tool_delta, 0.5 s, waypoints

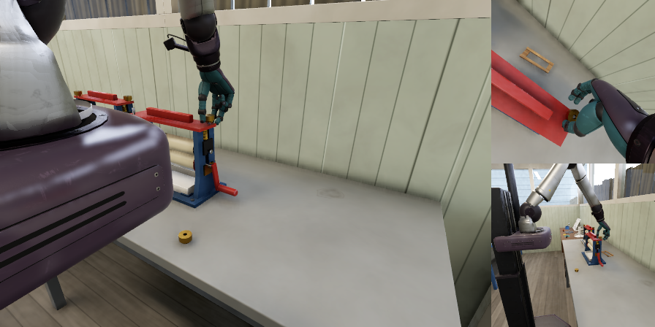R -96 174 706, -12 96 -25, 43 28 86, 44, tips 15 16 124, 24 75 125, 6 74 126, -10 41 64, -22 39 57. Base. Camera 397, 1 40 92, 100 -2 0

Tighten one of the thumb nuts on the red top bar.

R492533491502500500493t501506500i500500500m500501500r500499503l500500502 B500500500
